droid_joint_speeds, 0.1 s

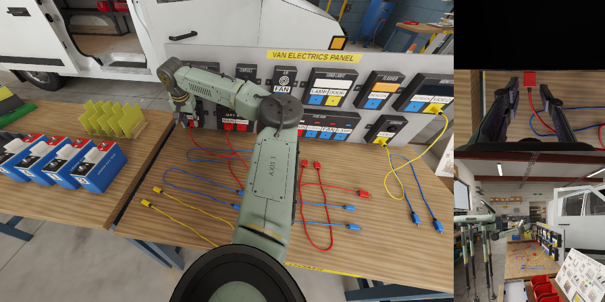R joints 15 103 -88 83 88 -87 68, 807 259 91, 26 0 -96, 0 -100 0, 36. Torso joints 600. Base. Head 8 46. Camera 236 12 531, 69 10 -72, 15 -99 0

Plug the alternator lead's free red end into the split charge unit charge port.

[0.38, 0.22, 0.24, 0.70, 0.28, -0.01, -0.19, 0.70, -0.009, -0.003, -0.001, 0.00, 0.00, 0.00]
